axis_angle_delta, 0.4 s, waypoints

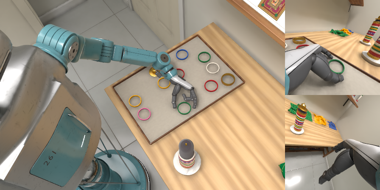R 526 -316 306, 0 0 -100, 99 15 0, 96, tips 15 -12 123, 21 106 124, 4 106 125. L 349 401 16, 24 -77 -60, -95 -30 0, 47, tips 17 -4 124, 16 -89 125, 6 -44 74. Base. Camera 536 -84 1119, -31 38 -87, 91 38 -15

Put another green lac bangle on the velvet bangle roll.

right position: 0.0 0.0 0.0
left position: -0.1 0.0 -0.3; rotation: 0.60 0.80 0.03 0.6; gripper: 3.1; thumb: -0.2 -1.2 0.0; index: -0.1 1.1 0.0; middle: 0.0 0.0 0.0
base: 0.0 0.0 0.0
